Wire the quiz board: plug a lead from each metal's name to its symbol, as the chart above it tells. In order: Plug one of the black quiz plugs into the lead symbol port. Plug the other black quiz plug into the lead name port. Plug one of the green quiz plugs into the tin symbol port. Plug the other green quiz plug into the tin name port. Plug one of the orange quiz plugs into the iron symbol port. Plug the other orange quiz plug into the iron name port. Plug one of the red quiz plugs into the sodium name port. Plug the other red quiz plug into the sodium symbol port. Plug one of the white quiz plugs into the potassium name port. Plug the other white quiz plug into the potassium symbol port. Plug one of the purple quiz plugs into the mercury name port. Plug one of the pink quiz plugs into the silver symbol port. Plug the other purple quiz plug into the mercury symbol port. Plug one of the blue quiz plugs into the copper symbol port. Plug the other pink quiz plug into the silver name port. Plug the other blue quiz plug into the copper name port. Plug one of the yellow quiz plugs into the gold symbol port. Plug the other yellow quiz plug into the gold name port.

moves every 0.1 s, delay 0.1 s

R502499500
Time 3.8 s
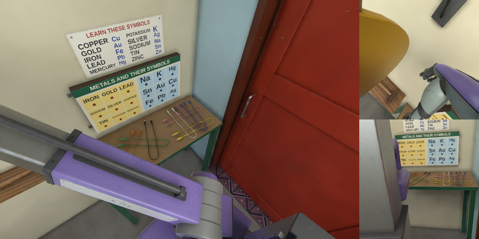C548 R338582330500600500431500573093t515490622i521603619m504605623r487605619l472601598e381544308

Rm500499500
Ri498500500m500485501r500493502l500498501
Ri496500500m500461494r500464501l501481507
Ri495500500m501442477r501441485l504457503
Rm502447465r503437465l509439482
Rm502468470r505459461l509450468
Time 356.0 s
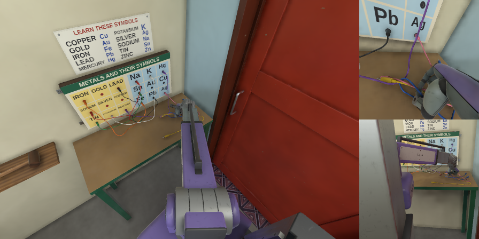C548 R490709445465593495505507600000t518539604i520552603m507532570r492529564l483531556e509655395

R524498494500500498500
R524498494500500498500
R523497493500500498500
R523496492500500497500
R522494491500499497500
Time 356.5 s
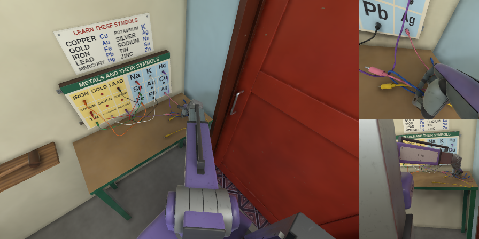C548 R501708442468595495505507600000t518539604i520552603m507532570r492529564l483531556e517653392

R520490489500498497500
R517488489499496496500
R513488489499496496500
R510490491500497496500
R505493494500498498500
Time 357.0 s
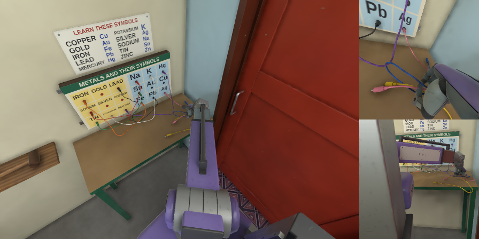C548 R509704437473596493501507600000t518539604i520552603m507532570r492529564l483531556e522648388

hold
hold
hold
hold
hold
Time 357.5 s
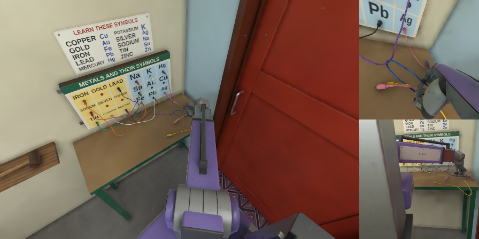C548 R509703436474596493500507600000t518539603i520552603m507532570r492529564l483531556e523648388

R500500500
hold
hold
R500499500
hold
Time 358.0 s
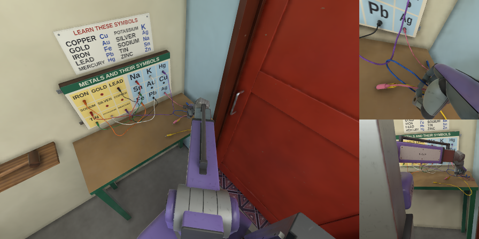C548 R509703436474596493500507600000t518539603i520552603m507532570r492529564l483531556e523648388

hold
hold
R497495499501499500500
R494489498501497499500
R489482497501495498500
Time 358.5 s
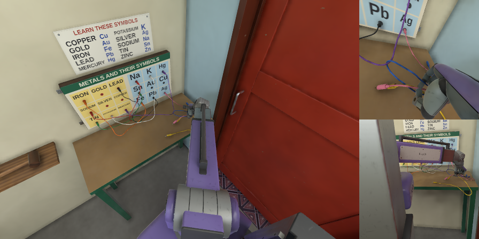C548 R508701436475597493498507600000t518539604i520552603m507532570r492529564l483531556e522646388

R486478496501493497500
R483476494501492497500
R482478493501491497500
R480480492501490497500
R478482490501489497500
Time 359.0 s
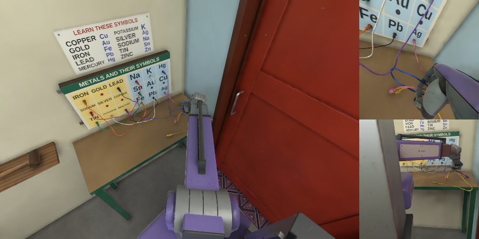C548 R501691434481598492485505599000t518539604i520552603m507532570r492529564l483531556e516638386

R477484488501488497500
R477486488501489497500
R480489489501490497500
R484491491500492498500
R491495495
